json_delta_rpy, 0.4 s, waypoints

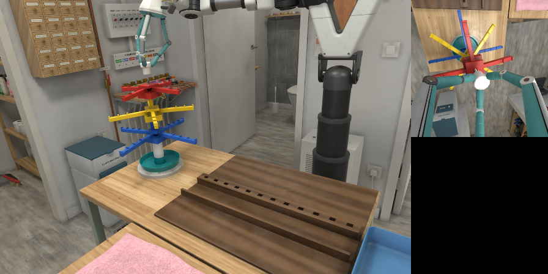R 524 -463 1231, 23 -14 -96, 82 -51 26, 25, tips 0 -15 197, 17 11 199, -18 12 198. Base. Camera 1140 268 1339, -71 -59 -38, -61 79 -7

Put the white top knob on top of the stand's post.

{"arm": {"position": {"x": 0.3, "y": -1.5, "z": -24.2}, "rotation": {"roll": -0.1, "pitch": -0.6, "yaw": 0.0}, "grip": 0.20, "thumb": {"thumb_x": 0.0, "thumb_y": 28.5, "thumb_z": -11.6}, "index": {"index_x": -45.0, "index_y": -22.0, "index_z": -24.0}, "middle": {"middle_x": 45.0, "middle_y": -22.0, "middle_z": -23.0}}, "base": {"forward": 0.0, "left": -0.1, "turn_left": 0.0}}
